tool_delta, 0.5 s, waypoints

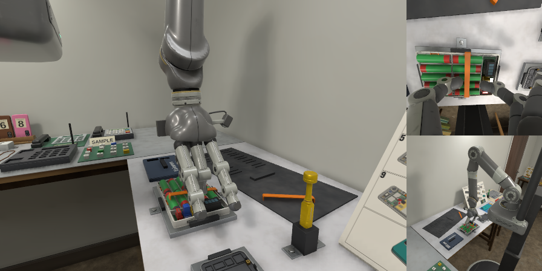R -28 218 421, 3 100 -9, 37 -9 -92, 35, tips 0 -37 168, 30 125 157, 0 21 160, -30 124 157. Camera 270, -1 24 97, 100 3 0

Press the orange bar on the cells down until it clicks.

R506487505505491500487t500513491i500500500m500500500r500500500
